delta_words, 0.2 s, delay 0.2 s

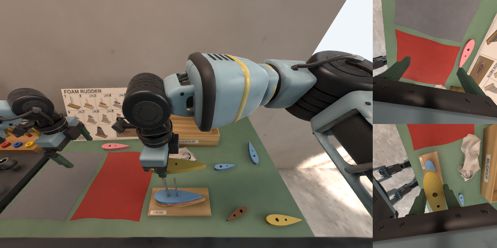R -62 319 174, 0 100 0, 1 0 100, 39. L -402 392 274, 1 100 1, 0 -1 100, 110. Base. Head 0 43. Camera 587, 0 68 73, 100 0 0

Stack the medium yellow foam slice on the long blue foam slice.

R left 5 down 12 near 19 tipaway 0 close 1 B500500500 E500499
